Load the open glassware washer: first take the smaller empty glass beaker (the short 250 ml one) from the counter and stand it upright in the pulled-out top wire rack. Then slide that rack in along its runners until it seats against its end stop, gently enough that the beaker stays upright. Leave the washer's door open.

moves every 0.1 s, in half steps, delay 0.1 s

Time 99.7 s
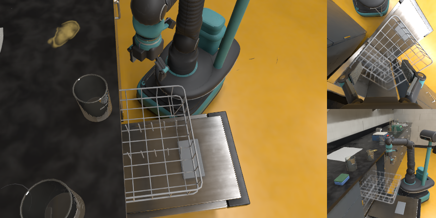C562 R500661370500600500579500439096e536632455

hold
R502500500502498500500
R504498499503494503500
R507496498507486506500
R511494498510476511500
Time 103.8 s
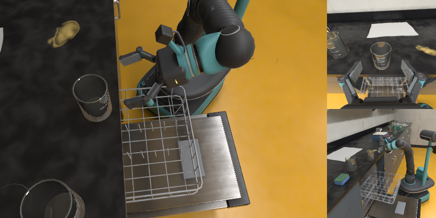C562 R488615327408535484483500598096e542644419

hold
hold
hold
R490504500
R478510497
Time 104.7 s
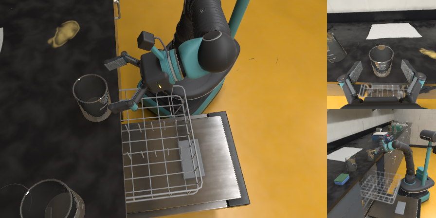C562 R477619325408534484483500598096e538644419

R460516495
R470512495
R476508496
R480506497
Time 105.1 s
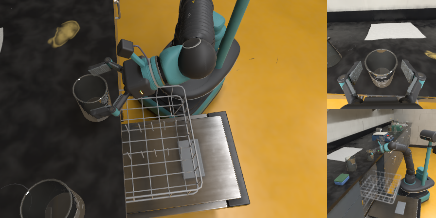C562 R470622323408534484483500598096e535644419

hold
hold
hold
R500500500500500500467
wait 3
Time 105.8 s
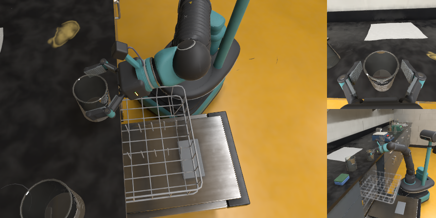C562 R468622323408534484483500598096e535644419

hold
hold
hold
hold
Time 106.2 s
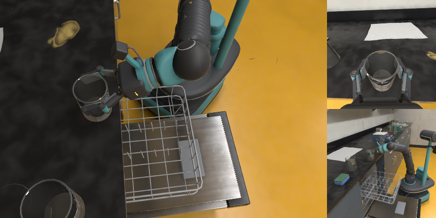C562 R468622323408534484483500598067e535644419

R502496500
R506490501500500500494
R512480503
R519470505
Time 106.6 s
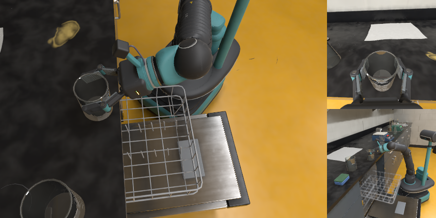C562 R470620324408534484483500598067e535645418

R519468505
R516476504
R510486502
hold
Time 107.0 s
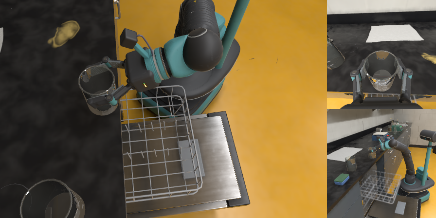C562 R473615324408534484482500598067e536646415

hold
hold
R512498501
R530496505
R555494509
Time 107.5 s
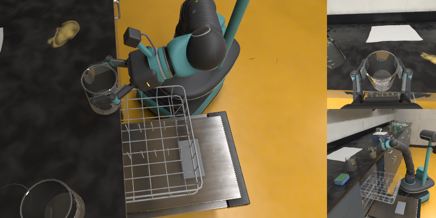C562 R476615325407534484482500598067e537646416

R577496514
R590506511
R588526502
R565558487500502500500
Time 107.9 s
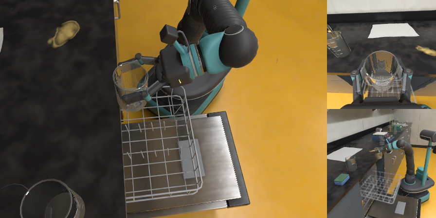C562 R494616327407534483482500598067e544643421

R538584472
R519598463500502498500
R511600462500502498500
R505600462500502498500
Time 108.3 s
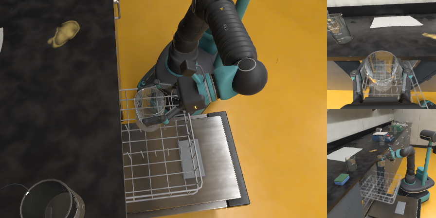C562 R500636319407534485484500599067e546643421

R503598462
R503600462500502498500
R503600462
R503598462500502500500
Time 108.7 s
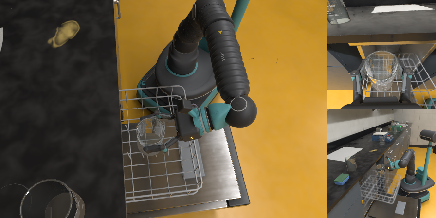C562 R501658311407534486485500599067e547646415

R503596464
R502592467
R502586476
R501580486
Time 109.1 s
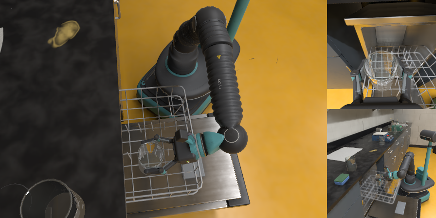C562 R501679304407534487486500599067e547651407

R502578492
R500578498
R500578500500502498500
R500570500
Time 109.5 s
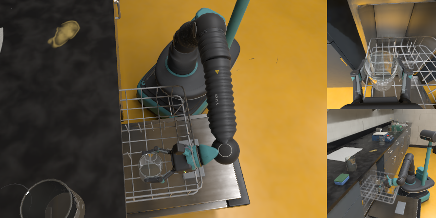C562 R501696303407534487487500599067e548654404

R500564500
R500546502
R500528502
R500518500
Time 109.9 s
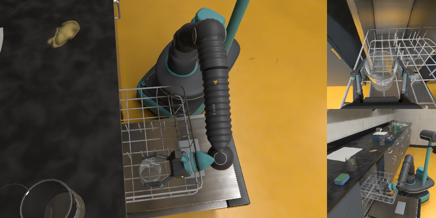C562 R501706303407534488487500599067e548656402

R500516500500500500517
R500510500
R500502500
hold
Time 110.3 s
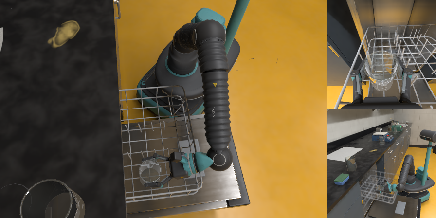C562 R501709303407534488487500599074e548657401

hold
hold
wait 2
R506486501
R516470502
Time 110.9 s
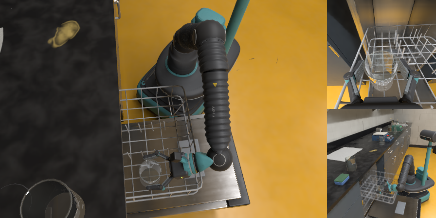C562 R502708303407534488487500599084e548656401

R534450504
R551440510500500500495
R573452524
R587478539500500500476
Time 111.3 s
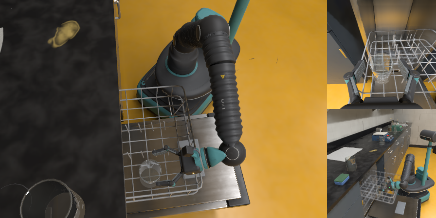C562 R513697306407534488487500599084e552653405

R589492558
R581496575500500500468
R577498582
R575498582500502500472
